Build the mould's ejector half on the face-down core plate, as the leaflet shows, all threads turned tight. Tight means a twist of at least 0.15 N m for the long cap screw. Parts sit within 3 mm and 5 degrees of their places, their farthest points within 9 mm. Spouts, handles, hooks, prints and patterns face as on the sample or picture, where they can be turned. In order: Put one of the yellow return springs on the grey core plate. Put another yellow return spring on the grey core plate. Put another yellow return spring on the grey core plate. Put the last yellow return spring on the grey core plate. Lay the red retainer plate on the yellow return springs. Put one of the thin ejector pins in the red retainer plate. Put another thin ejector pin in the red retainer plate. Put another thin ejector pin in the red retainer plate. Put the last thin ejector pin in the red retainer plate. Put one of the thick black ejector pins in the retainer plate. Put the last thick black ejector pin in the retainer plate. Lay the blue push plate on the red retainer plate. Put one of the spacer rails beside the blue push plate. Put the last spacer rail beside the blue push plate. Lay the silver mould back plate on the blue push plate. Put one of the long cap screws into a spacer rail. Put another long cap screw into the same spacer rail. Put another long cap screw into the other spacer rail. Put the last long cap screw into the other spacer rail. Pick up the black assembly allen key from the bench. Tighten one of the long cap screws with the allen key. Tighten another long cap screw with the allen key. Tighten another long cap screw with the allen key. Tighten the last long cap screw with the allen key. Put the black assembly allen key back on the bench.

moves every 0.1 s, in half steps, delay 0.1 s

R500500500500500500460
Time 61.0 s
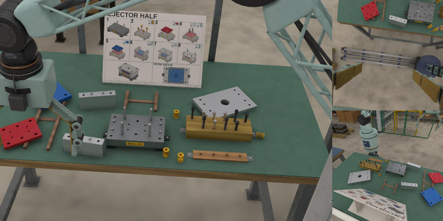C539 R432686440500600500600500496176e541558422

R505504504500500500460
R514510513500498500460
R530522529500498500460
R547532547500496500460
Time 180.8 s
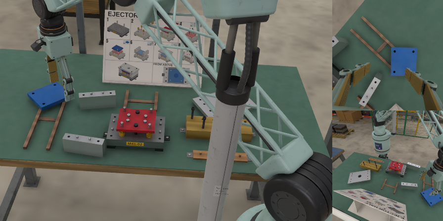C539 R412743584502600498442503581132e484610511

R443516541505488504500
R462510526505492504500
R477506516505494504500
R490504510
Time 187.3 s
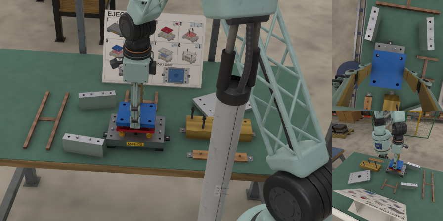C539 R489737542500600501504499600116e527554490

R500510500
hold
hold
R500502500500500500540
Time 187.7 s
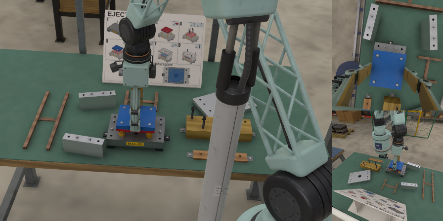C539 R489739542501600500504500600116e526555491

hold
hold
hold
hold
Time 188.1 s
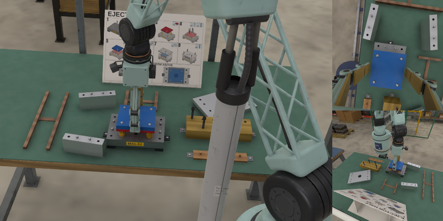C539 R489740542501600500504500600146e526555491

hold
hold
R500498500
R500496500
R500490500
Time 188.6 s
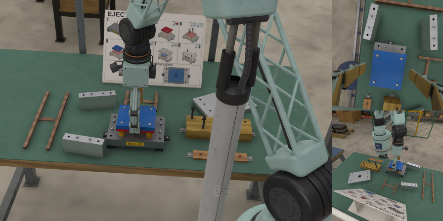C539 R489739542501600500504500600156e526555491

R500484500
R500476500
R500472500500502500500
R498472501500506500500
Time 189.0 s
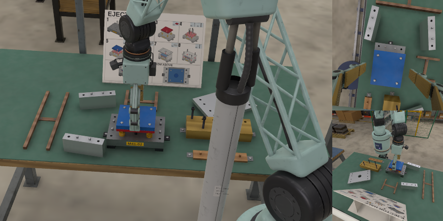C539 R489736542500600500504500600156e528552489

R498472504500514500500
R487474514500522500500
R475478525500530500500
R463492537500534500500
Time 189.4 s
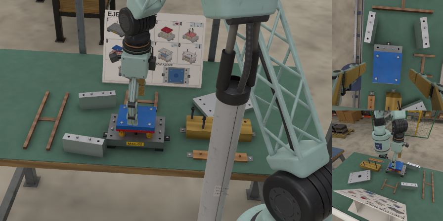C539 R487730544500600501516499599156e529551487

R460504543500536500500
R459512546500538500500
R457514545500538500500
R457514545501538502500
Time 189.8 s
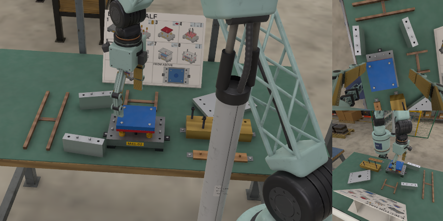C539 R479731552501600499542500591156e524557493

R457512545503536501500
R458512547504536502500
R457514545504538502500
R459512546502538503500
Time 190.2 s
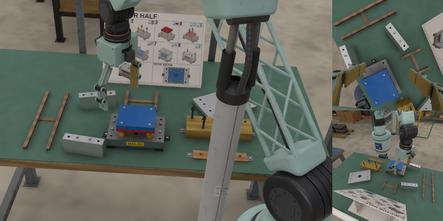C539 R470733562501600499564500577156e519564498

R458512544501538502500
R457512545501536502500
R457514545503538501500
R458512544504538502500
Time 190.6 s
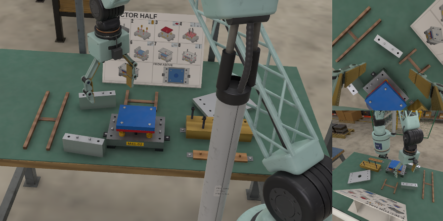C539 R462736571501600499583500556156e513572504

R460512543504538502500
R462512542502534503500
R464512539501530502500
R470510533503526501500
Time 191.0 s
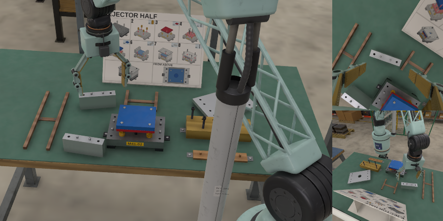C539 R453738580501600499595500533156e509580509

R477508524503520501500
R484504516504514502500
R490502510502508503500
R495500503501504502500
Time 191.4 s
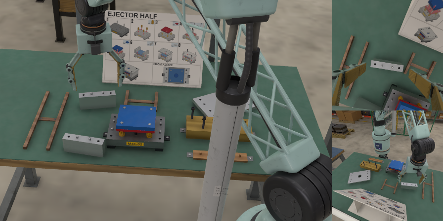C539 R449739584501600500598499519156e507584511

R499500503
hold
hold
hold
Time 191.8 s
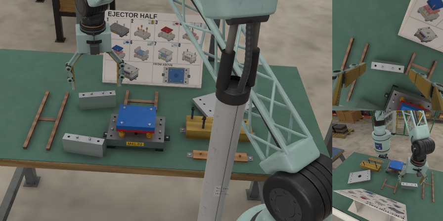C539 R449739585500600500598500518156e507584511

hold
R500516500
R500534500
R500554500
R500558500
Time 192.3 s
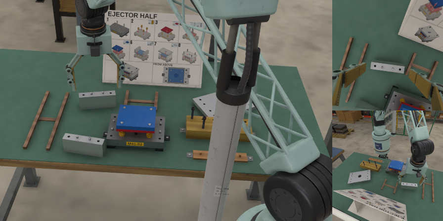C539 R449744585500600500598500519156e506587513

R501550497
R500536500
R500514500
R500506500
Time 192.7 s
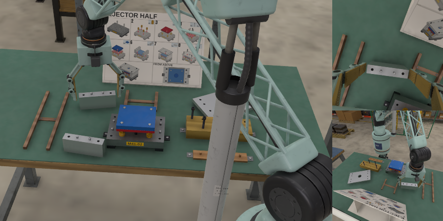C539 R449753585500600500598500519156e504591515

hold
hold
R500500500500500500472
hold
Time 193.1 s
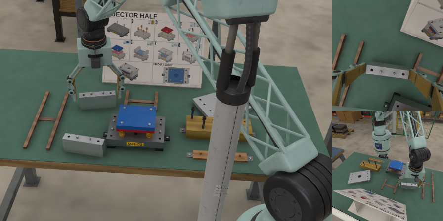C539 R449753585500600500598500519156e504591515

hold
hold
hold
hold
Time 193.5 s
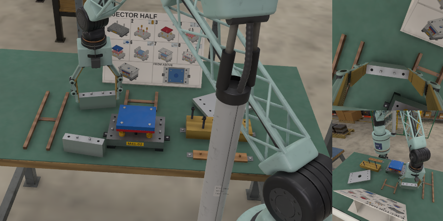C539 R449753585500600500598500519140e504591515

R500498500
R500494500
R500486500
R500478500
R500472500
R500470500500494500500
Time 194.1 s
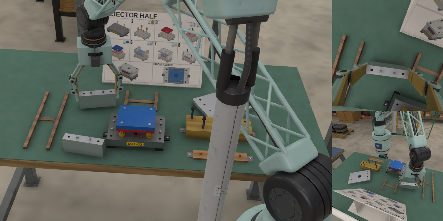C539 R449750585500600500598500519140e505590514

R500462500500486500500
R500452500500476500500
R502444499500468500500
R503442494500462500500
